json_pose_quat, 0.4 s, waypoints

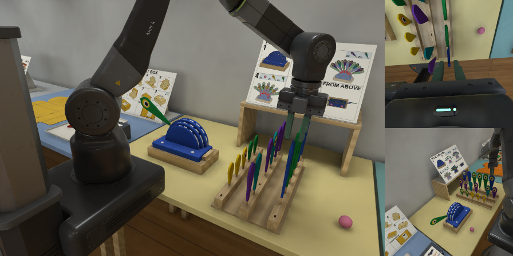R 361 -419 274, 0 0 -100, 1 -100 0, 24. Base. Camera -319 -504 557, 79 47 -40, 53 -85 3
{"arm": {"position": [0.361, -0.419, 0.274], "rotation": [0.001, -1.000, -0.006, 0.001], "gripper": 0.024}, "base": [0.000, 0.000, 0.000]}

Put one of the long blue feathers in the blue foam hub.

{"arm": {"position": [0.360, -0.424, 0.240], "rotation": [0.001, -1.000, -0.002, 0.003]}}
